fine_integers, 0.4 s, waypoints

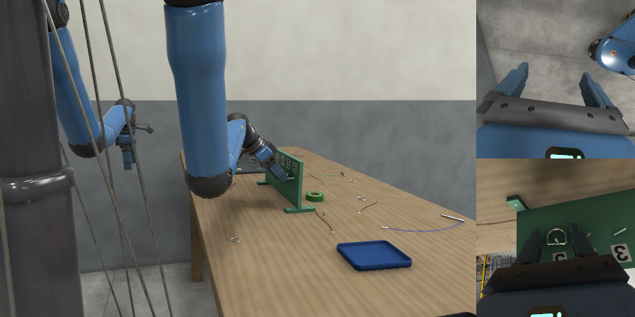R 548 -204 95, 43 -50 -76, 76 65 0, 53. L 508 423 73, 4 -1 -100, -80 -60 -3, 94. Base. Camera -399 -563 363, 86 47 -21, 48 -88 1
54812,-20441,9453,10244,22420,-3844,5276,50802,42303,7349,-28002,13927,-660,9400,0,0,0

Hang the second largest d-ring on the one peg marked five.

51701,-16915,10268,10238,22424,-3845,5276,50807,42298,7348,-28001,13926,-663,9400,-12,-13,3
